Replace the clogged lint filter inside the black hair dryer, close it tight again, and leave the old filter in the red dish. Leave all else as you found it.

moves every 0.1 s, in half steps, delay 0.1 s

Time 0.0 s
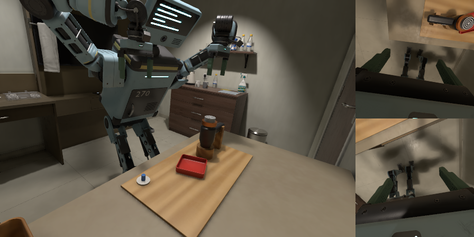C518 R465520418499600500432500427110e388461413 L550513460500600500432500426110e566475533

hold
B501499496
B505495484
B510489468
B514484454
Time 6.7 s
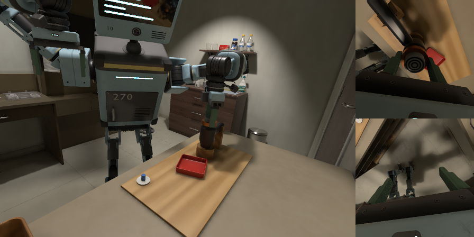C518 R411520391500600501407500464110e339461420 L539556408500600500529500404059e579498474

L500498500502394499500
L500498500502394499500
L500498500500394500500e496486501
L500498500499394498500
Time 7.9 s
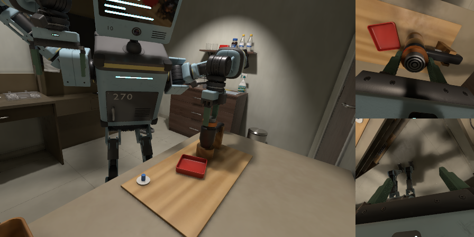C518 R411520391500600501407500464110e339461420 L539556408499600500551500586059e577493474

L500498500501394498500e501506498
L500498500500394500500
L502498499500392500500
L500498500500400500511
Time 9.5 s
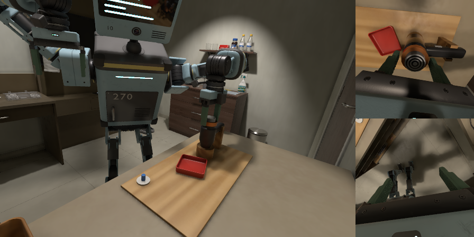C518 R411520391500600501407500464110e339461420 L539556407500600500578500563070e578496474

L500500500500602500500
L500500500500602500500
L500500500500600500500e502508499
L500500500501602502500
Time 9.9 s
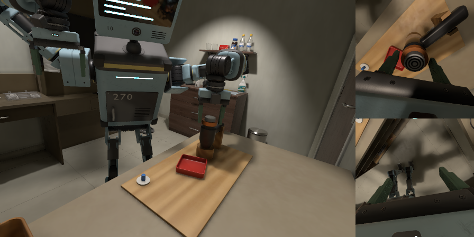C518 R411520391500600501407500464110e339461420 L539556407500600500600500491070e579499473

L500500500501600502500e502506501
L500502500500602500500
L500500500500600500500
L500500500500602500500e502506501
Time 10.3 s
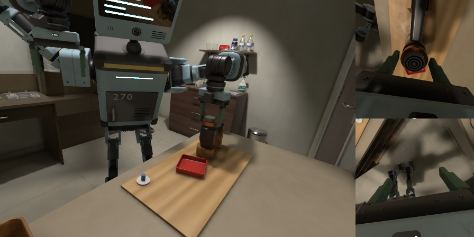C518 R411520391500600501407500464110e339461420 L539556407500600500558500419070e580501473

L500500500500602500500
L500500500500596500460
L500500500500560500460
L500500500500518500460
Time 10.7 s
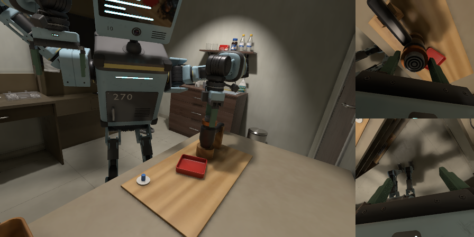C518 R411520391500600501407500464110e339461420 L539556407500600500498500400059e580503473

L500500500500464500490e499488502
L500500500500420500490
L500500500500402500490
L500500500500398500500
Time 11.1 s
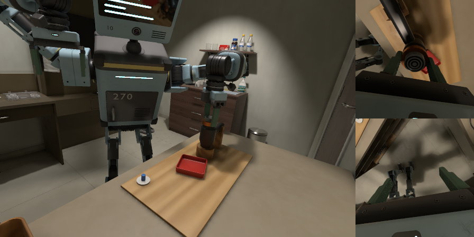C518 R411520391500600501407500464110e339461420 L539556407500600500535500406058e580501473

L500500500500398500500e499490504
L500500500500400500500
L500500500500398500500
L500500500500398500500e498492501
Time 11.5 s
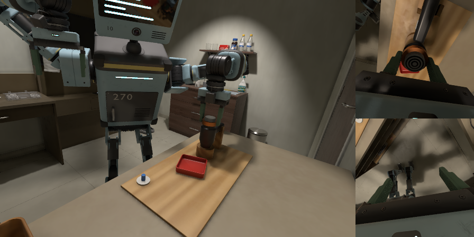C518 R411520391500600501407500464110e339461420 L539556408500600500590500457058e579500473

L500500500500398500500
L500500500499400498500e496486501
L500500500499398498500
L502500499500398500500
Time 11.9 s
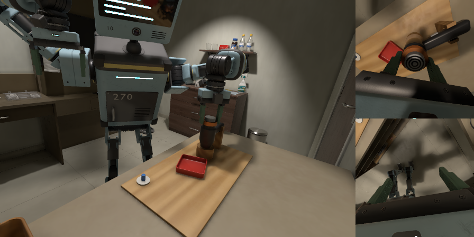C518 R411520391500600501407500464110e339461420 L539555408500600500595500532058e579498474

L502500499500398500500
L502500499501398498500e496484501
L500500500501400498500
L502500499501398498500
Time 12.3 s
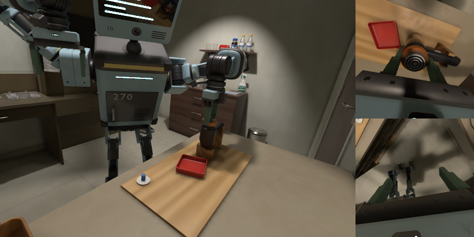C518 R411520391500600500407500464110e339461420 L539555407499600500546500589058e578496474

L502498499501398498500
L502498499501398498500e494482500
L502498501501398498500
L501498502499406498500
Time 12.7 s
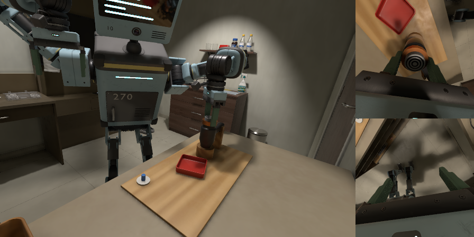C518 R411520391500600501407500464110e339461420 L539555407500600500471500596058e578493474

L500500500500442500500
L502500499502480499500
hold
hold
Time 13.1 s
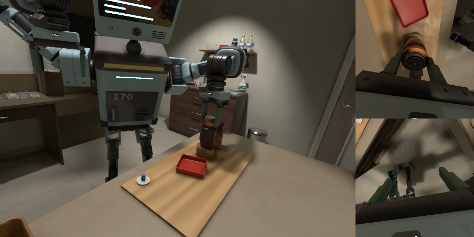C518 R411520391500600501407500464110e339461420 L539555407500600500439500580058e577492474

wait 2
L500500500499498498512
L500500500499502498500
L500500500500540500500
L500500500500580500500e502506499
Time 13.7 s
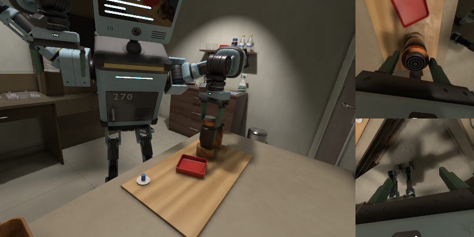C518 R411520391500600501407500464110e339461420 L539555407500600500440500580070e577492474

L500500500500600500500
L500500500500602500500
L500500500500602500500e501508498
L500500500500602500500
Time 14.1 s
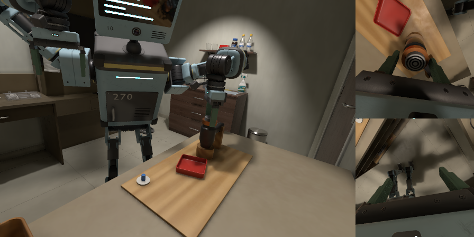C518 R411520391500600501407500464110e339461420 L539555407500600500513500599070e578495474

L500500500500602500500
L500500500500602500500e502506499
L500500500500600500500
L498500501500602500500
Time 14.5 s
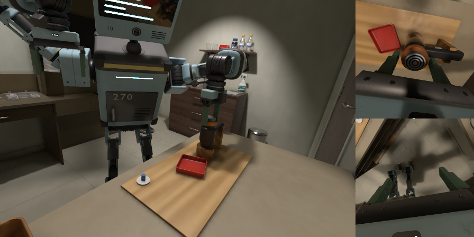C518 R411520391500600501407500464110e339461420 L539555407500600500572500569070e578496474

L500500500500604500500
L500500500500602500500e502506499
L500502500500600500500
L500500500500602500500
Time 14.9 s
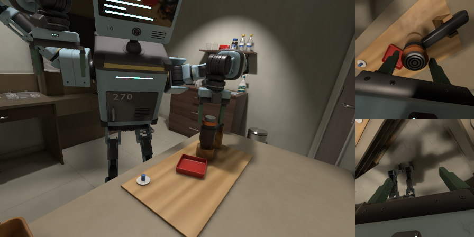C518 R411520391500600501407500464110e339461420 L539555408500600500600500499070e579499473

L500500500501604502500e502508499
L500500500501602502500
L500500500500602500500
L500500500500602500500e502508499
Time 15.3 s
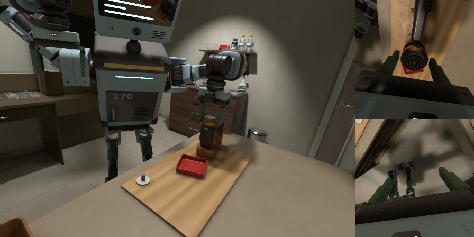C518 R411520391500600501407500464110e339461420 L539555407500600500571500429070e579500473

L500500500500602500500
L500500500500596500460
L500500500501562502460
L500500500501518502460e501496504
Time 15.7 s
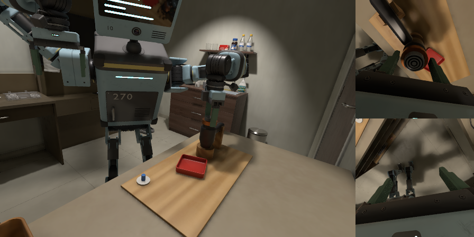C518 R411520391500600501407500464110e339461420 L539555407500600500503500400062e580503473

L500500500500462500490
L500500500500420500490
L500500500500402500490
L500500500500398500500e499490504
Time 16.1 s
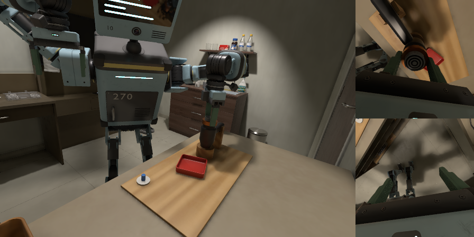C518 R411520391500600501407500464110e339461420 L539555407500600500522500403059e580502473

L500500500500400500500
L500500500500400500500
L500500500500398500500e499490502
L500500500500398500500
